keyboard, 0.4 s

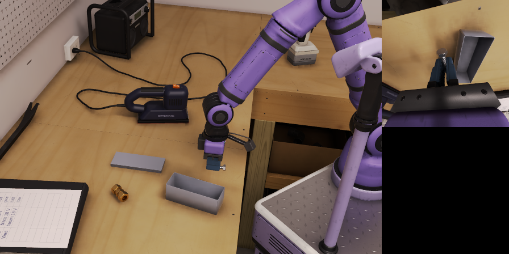R 106 886 1126, 1 100 0, -15 0 -99, 8. Camera 986, 3 56 83, 100 -5 0

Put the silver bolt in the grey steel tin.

> a10 f6 s51 e11 x7
